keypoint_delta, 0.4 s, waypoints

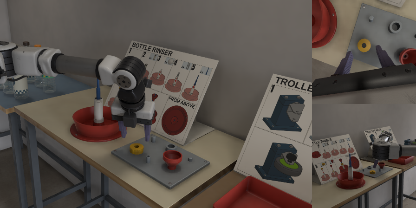R -37 412 802, 7 93 36, 98 0 -20, 60. Base. Camera 1287, 2 36 93, 100 -5 0

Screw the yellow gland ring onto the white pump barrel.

R503549516496499500504500498
